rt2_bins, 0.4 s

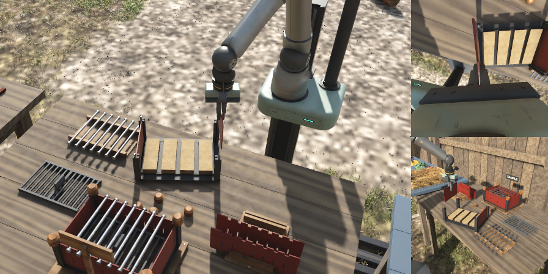R 437 -155 238, 1 1 -100, 41 -91 0, 3. Base. Camera 1513 185 1189, -69 -25 -68, -37 93 3

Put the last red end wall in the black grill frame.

0 123 123 112 128 129 122 255 128 128 128
